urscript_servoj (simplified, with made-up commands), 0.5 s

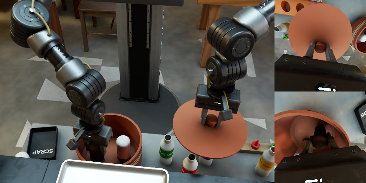R joints 82 2 -114 62 -65 4 167, 577 -74 82, 0 0 -100, -24 -97 0, 43. L joints 104 33 -117 98 -70 10 147, 544 272 239, 0 0 -100, -11 -99 0, 33. Torso joints 696. Base. Camera 1115 124 963, -67 -8 -74, -11 99 0
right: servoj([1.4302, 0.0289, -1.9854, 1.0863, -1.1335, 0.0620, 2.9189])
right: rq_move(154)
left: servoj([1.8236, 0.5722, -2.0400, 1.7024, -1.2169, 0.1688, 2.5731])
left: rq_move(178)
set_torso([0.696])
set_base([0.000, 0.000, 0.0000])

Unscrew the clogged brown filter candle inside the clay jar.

right: servoj([1.4313, 0.0356, -1.9817, 1.1042, -1.1316, 0.0494, 2.9283])
right: rq_move(177)
left: servoj([1.8298, 0.5738, -2.0374, 1.7096, -1.2211, 0.1707, 2.5779])
left: rq_move(255)
set_base([0.000, 0.000, -0.0001])
